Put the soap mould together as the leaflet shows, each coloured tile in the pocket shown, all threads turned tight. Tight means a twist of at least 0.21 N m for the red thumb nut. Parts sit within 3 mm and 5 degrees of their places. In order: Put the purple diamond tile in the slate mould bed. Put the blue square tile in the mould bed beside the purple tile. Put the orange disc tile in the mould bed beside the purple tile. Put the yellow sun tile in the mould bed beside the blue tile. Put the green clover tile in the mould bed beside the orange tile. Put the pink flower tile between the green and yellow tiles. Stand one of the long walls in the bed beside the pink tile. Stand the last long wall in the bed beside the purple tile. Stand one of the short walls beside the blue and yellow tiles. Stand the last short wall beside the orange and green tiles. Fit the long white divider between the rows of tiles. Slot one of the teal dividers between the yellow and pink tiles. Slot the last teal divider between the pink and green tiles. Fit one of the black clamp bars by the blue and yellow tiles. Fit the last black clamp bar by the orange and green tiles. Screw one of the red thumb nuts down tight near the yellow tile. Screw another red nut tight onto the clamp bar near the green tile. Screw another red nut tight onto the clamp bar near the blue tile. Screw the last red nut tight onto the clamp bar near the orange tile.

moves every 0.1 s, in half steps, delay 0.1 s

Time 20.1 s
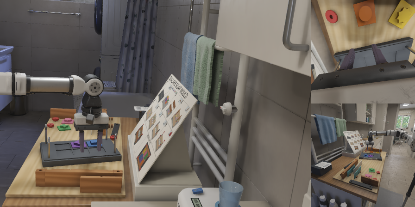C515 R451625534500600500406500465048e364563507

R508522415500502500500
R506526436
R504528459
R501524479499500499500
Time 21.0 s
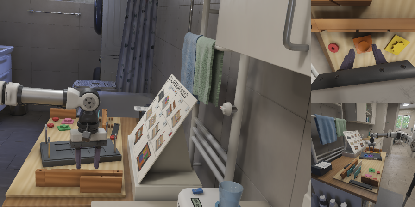C515 R452632516501600499406500465048e362568505

R497520497
R499524496
R501522499
R500514500
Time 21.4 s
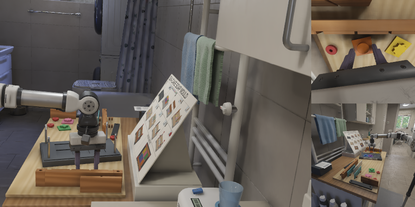C515 R452635515500600499406500465048e361570505

hold
R500500500
R500500500500500500460
R500500500500500500460
R500500500500500500460
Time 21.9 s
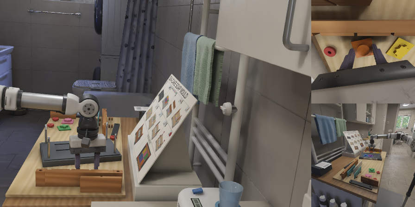C515 R452637515501600499406500465048e361571505

hold
hold
R500500500500500500463
hold
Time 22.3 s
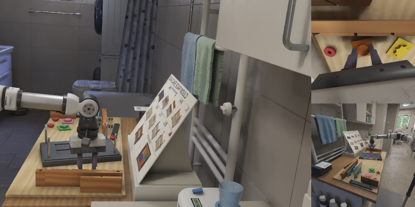C515 R452637515501600499406500465032e361571505

hold
R499486501
R496470504
R490462513
R482462527
R472466543
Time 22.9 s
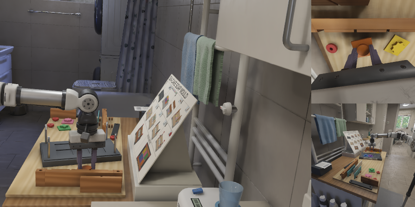C515 R451632516501600499406500466032e360568505

R462470556e474486492
R453474566
R449478573501498501500
R453484566
